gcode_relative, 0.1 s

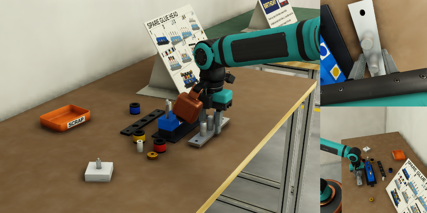R 432 -265 20, 0 0 -100, -97 24 0, 38. Camera 205 878 573, 29 -87 -39, -95 -31 -1

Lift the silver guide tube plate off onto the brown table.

G91 G1 X0.0 Y0.0 Z0.0 A0.0 B0.0 C0.0 S27.8
